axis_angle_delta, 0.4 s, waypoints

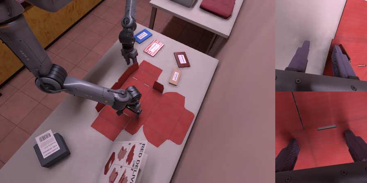R 411 -93 815, 0 0 -100, -100 1 0, 94. L 239 199 832, 26 -1 -97, 97 -1 26, 46. Base. Camera 571 -433 1732, -18 45 -87, 85 51 9

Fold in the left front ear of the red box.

right position: -0.5 0.0 -1.0; rotation: 0.08 -0.11 0.99 0.9
left position: 3.1 -3.6 1.5; rotation: 0.11 0.99 0.08 0.9; gripper: 4.6
base: 0.0 0.0 0.0
